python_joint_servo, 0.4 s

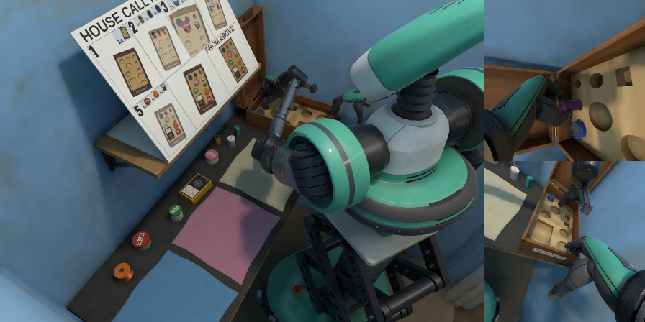R joints 0 32 -4 144 31 -89 12, 379 -181 114, -1 0 -100, 94 34 -1, 96, tips 15 -12 123, 21 106 124, 4 106 125, -13 107 122, -28 104 102. L joints 56 -1 -49 67 -5 -78 17, 643 8 77, 17 46 -87, -94 34 0, 10, tips 15 -29 124, 15 -64 125, 7 -45 62, -10 -43 56, -22 -42 51. Torso joints 234. Base. Camera -273 527 912, 60 -26 -76, -42 -91 -3
right.servo_j([-0.006, 0.566, -0.070, 2.508, 0.535, -1.550, 0.207])
right.gripper.move(0.096)
right.move_thumb(0.015, -0.012, 0.123)
right.move_index(0.021, 0.106, 0.124)
right.move_middle(0.004, 0.106, 0.125)
right.move_ring(-0.013, 0.107, 0.122)
right.move_little(-0.028, 0.104, 0.102)
left.servo_j([0.976, -0.024, -0.863, 1.178, -0.088, -1.353, 0.289])
left.gripper.move(0.010)
left.move_thumb(0.015, -0.029, 0.124)
left.move_index(0.015, -0.064, 0.125)
left.move_middle(0.007, -0.045, 0.062)
left.move_ring(-0.010, -0.043, 0.056)
left.move_little(-0.022, -0.042, 0.051)
torso.move(0.234)
base.move(0.000, 0.000, 0.000)

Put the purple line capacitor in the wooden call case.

left.servo_j([0.973, -0.024, -0.864, 1.176, -0.090, -1.348, 0.292])
left.gripper.move(0.000)
left.move_thumb(0.015, -0.038, 0.122)
left.move_index(0.017, -0.056, 0.123)
left.move_little(-0.021, -0.041, 0.052)
